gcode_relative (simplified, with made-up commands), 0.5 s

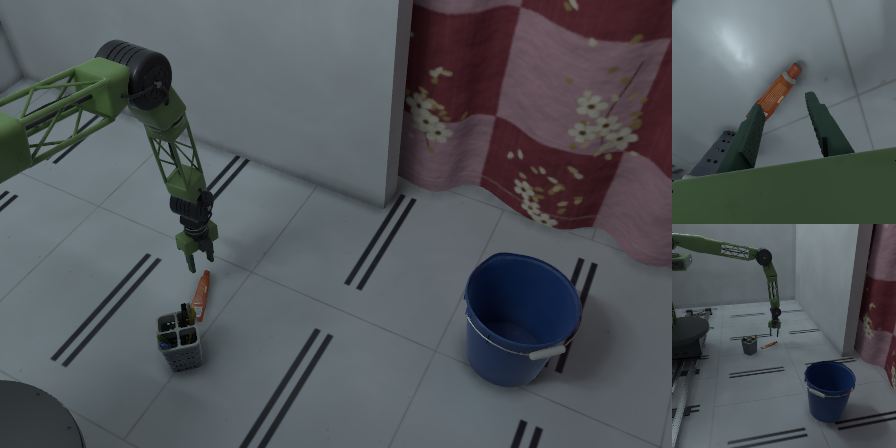R 797 -27 92, -9 0 -100, 94 -33 -9, 53. Base. Camera -118 -910 1615, 60 29 -74, 43 -90 0

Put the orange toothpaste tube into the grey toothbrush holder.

G91 G1 X9.4 Y6.8 Z-16.8 A-9.5 B5.2 C-28.4 S53.1
